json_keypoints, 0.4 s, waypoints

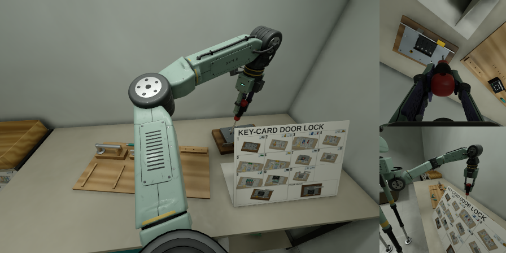R 720 -265 1011, 8 4 -100, -56 83 -1, 30. Base. Camera 240 -9 1355, 74 -8 -66, -10 -99 0
{"arm": {"points": [711.0, -270.1, 1130.1, 734.5, -286.2, 1010.9, 706.2, -244.4, 1010.3]}, "base": [0.0, 0.0, 0.000]}

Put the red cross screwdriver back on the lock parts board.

{"arm": {"points": [674.6, -138.4, 1107.5, 701.6, -136.9, 988.8, 669.5, -111.1, 989.0]}, "base": [0.0, 0.2, 0.000]}
